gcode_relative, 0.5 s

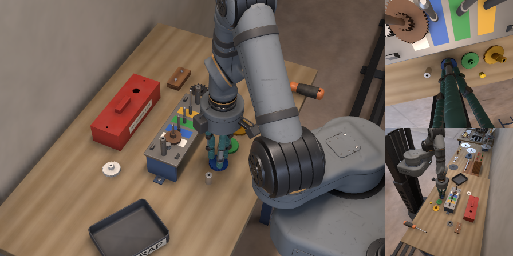R 358 -92 27, 0 0 -100, 49 -87 0, 24. Base. Camera 70 694 1059, 28 -61 -74, -91 -42 0

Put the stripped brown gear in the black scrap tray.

G91 G1 X35.9 Y9.8 Z84.2
